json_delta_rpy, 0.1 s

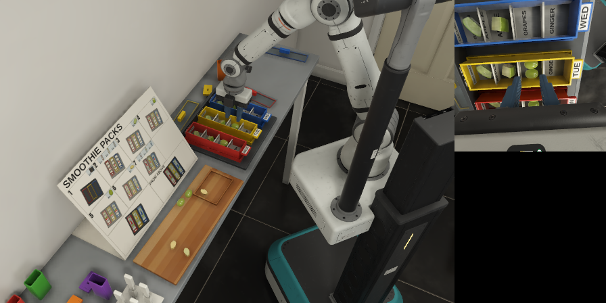R 383 310 938, 0 1 -100, -74 -67 -1, 30. Base. Camera -616 748 2003, 61 -25 -75, -38 -92 0

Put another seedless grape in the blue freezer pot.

{"arm": {"position": {"x": -13.3, "y": 19.3, "z": 1.9}, "rotation": {"roll": 0.0, "pitch": 0.0, "yaw": 6.9}}}
